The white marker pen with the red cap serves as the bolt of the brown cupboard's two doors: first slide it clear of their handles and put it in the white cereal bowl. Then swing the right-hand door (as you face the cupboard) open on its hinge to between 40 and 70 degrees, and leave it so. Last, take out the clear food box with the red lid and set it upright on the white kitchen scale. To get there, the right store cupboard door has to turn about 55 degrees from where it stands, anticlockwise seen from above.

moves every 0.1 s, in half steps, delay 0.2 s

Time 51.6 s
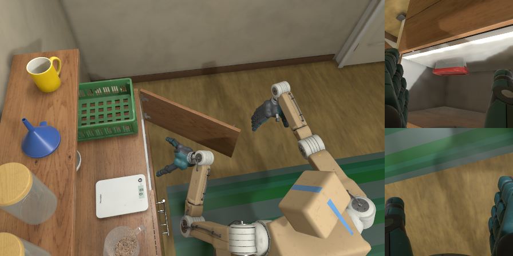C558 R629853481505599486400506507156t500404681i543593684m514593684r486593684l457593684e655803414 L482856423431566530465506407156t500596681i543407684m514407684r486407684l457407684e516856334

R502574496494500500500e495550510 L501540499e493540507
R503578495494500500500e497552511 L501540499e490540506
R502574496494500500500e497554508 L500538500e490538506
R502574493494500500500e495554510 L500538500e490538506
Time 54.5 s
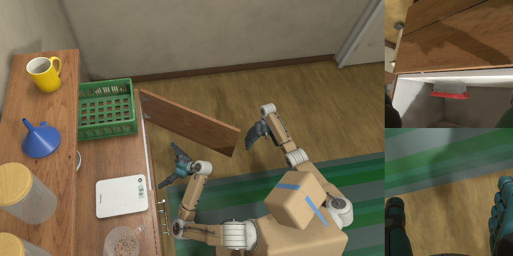C558 R630903478507596472401509506156t500404681i543593684m514593684r486593684l457593684e655845420 L481881423430565530466506406156t500623661i543379666m514379666r486379666l457379666e508882339

L436470560501468513500
L430464560502466506500
L424464559505466503500
L417468555505468506500
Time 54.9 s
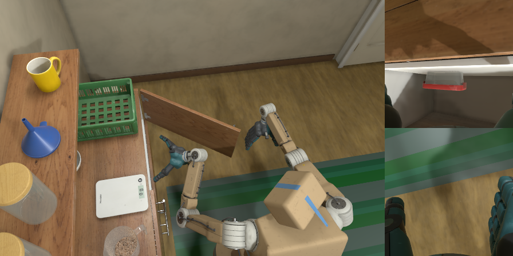C558 R630903478507596472401509506156t500404681i543593684m514593684r486593684l457593684e655845420 L467876436419557512488502401156t500624661i543379666m514379666r486379666l457379666e512875359

L416474550502472511500
L419482545498480518500
L425486539493486522500
L449492527492494518500
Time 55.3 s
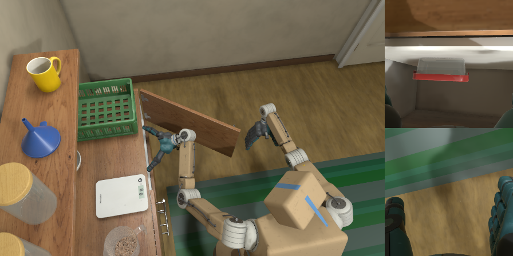C558 R630903478507596472401509506156t500404681i543593684m514593684r486593684l457593684e655845420 L448870448415552491512503401156t500624661i543379666m514379666r486379666l457379666e513859377

hold
L500498503
hold
hold
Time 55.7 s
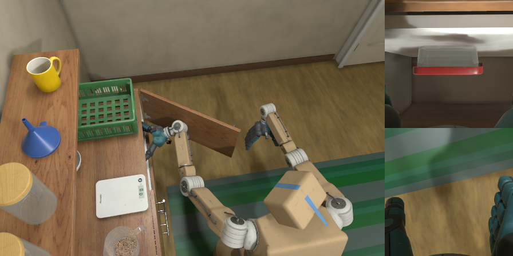C558 R630903478507596472401509506156t500404681i543593684m514593684r486593684l457593684e655845420 L439869452411543484518499402156t500624661i543379666m514379666r486379666l457379666e515854383

L488502495
L469508493
L457512490
L454510490
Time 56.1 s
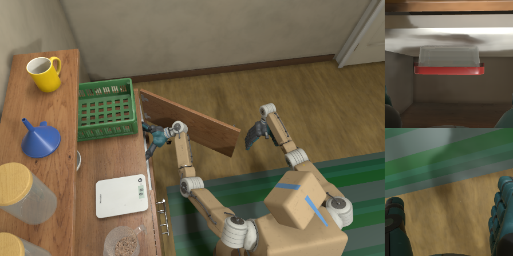C558 R630903478507596472401509506156t500404681i543593684m514593684r486593684l457593684e655845420 L437869452411542485517500401156t500624661i543379666m514379666r486379666l457379666e514853382

L459506491
L465504491
L469502493
L472502493
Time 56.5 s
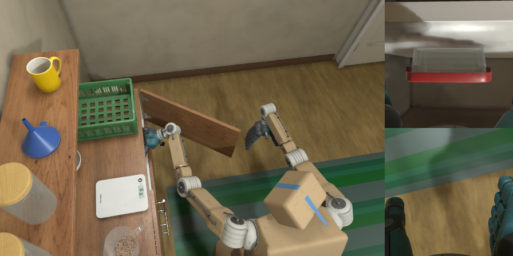C558 R630903478507596472401509506156t500404681i543593684m514593684r486593684l457593684e655845420 L428872450411542485517499401156t500624661i543379666m514379666r486379666l457379666e511850381

L472500493
L472498493
L480500496
L495500497
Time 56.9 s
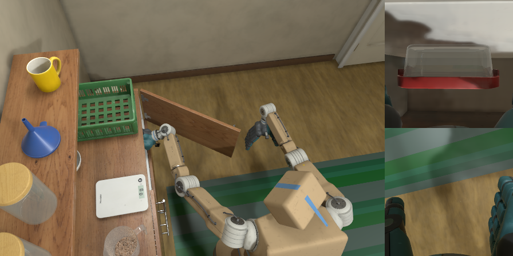C558 R630903478507596472401509506156t500404681i543593684m514593684r486593684l457593684e655845420 L420872449411542485517500401156t500624661i543379666m514379666r486379666l457379666e508847382

hold
L502498496
hold
hold
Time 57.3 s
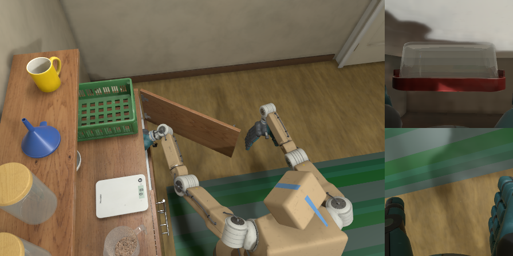C558 R630903478507596472401509506156t500404681i543593684m514593684r486593684l457593684e655845420 L419872449411543485516500401156t500624661i543379666m514379666r486379666l457379666e508847381

hold
hold
L502498496
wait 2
Lt500495504i500502502m500502502r500502502l500502502
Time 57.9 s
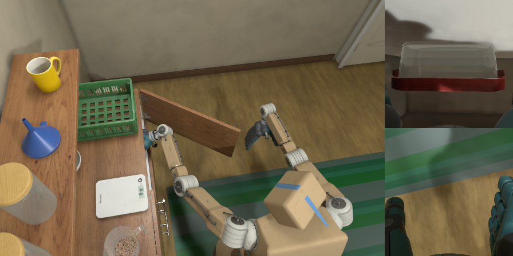C558 R630903478507596472401509506156t500404681i543593684m514593684r486593684l457593684e655845420 L419872448411543485516500401156t500624661i543379666m514379666r486379666l457379666e508847381

Lt500483512i500504504m500504504r500504504l500504504
Lt500483512i500511507m500511507r500511507l500511507
Lt500482511i500511507m500511507r500511507l500511507
Lt500482510i500511507m500511507r500511507l500511507
Lt500483508i500511506m500511506r500511506l500511506
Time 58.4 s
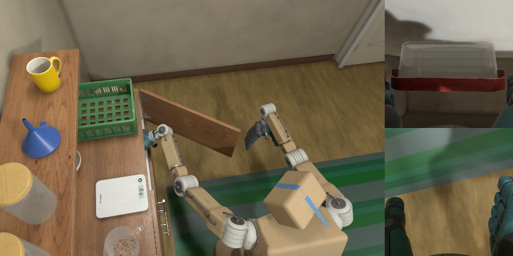C558 R630903478507596472401509506156t500404681i543593684m514593684r486593684l457593684e655845420 L419872448411542485516500401156t500610671i543387672m514387672r486387672l457387672e508847381

Lt500481508i500511506m500511506r500511506l500511506
Lt500481507i500511505m500511505r500511505l500511505
Lt500480507i500511505m500511505r500511505l500511505
L503498497i500511505m500511505r500511505l500511505
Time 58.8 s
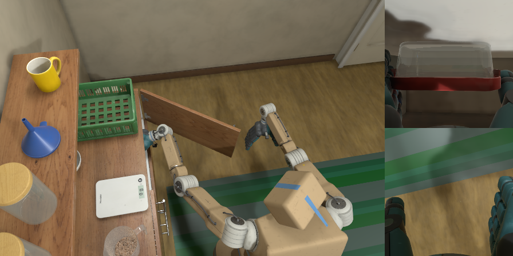C558 R630903478507596472401509506156t500404681i543593684m514593684r486593684l457593684e655845420 L419872449411543485516500401156t500597677i543397678m514397678r486397678l457397678e508847381

Li500511505m500511505r500511505l500511505
Li500512505m500512505r500512505l500512505
Lt500484506
hold
L501488499
L503478497
L512476495
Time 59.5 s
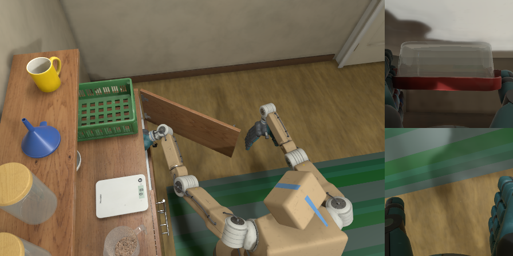C558 R630903478507596472401509506156t500404681i543593684m514593684r486593684l457593684e655845420 L419872449411543485516500401156t500598676i543399679m514399678r486399679l457399679e508847381

L523482490
L535486488
L545486484
L558488478500500500500
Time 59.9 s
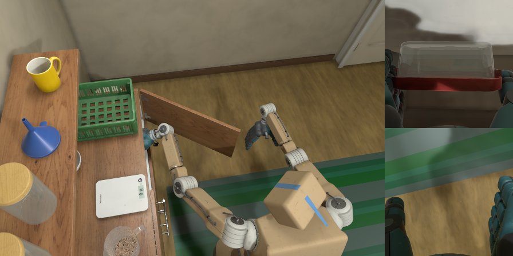C558 R630903478507596472401510506156t500404681i543593684m514593684r486593684l457593684e655845420 L422868448411543485516500401156t500598676i543399679m514399679r486399679l457399679e507850378

L568486474500502500500
L575486473499506501500
L581488471499508501500
L581494471499508501500
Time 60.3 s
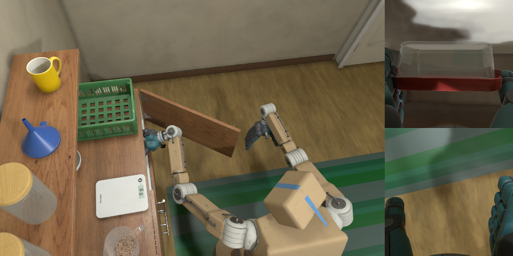C558 R630903478507596472401510506156t500404681i543593684m514593684r486593684l457593684e655845420 L435864443410543488513500401156t500598676i543399679m514399679r486399679l457399679e507860371

L580496469499510501500
L578500468500512500500
L580504466500512500500
L579508465499512501500
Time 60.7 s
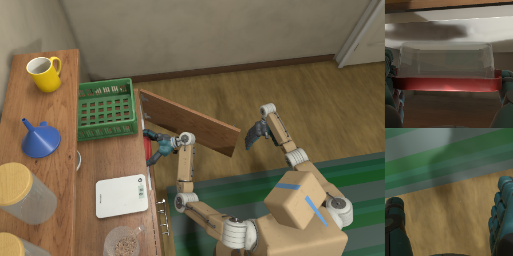C558 R630903478507596472401510506156t500404681i543593684m514593684r486593684l457593684e655845420 L453863437409542497504500400156t500598676i543399679m514399679r486399679l457399679e510871363

L579512465499514501500
L576518462500512500500
L573524459500510500500
L568530459499506501500
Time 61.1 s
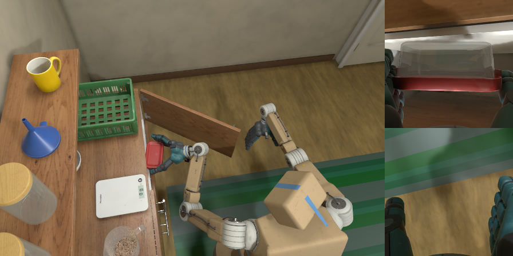C558 R630903478507596472401510506156t500404681i543593684m514593684r486593684l457593684e655845420 L470865429410542508492500400156t500598676i543399679m514399679r486399679l457399679e519883355

L560530460499504501500
L538520474
hold
hold
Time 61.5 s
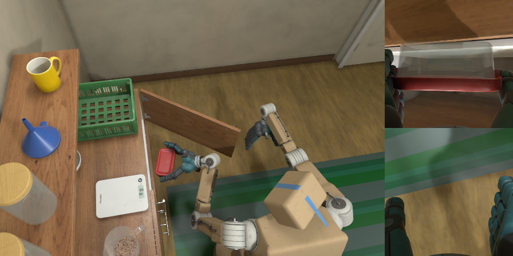C558 R630903478507596472401509506156t500404681i543593684m514593684r486593684l457593684e655845420 L484871421410542513486500401156t500598676i543399679m514399679r486399679l457399679e533892347

hold
hold
hold
L500502500
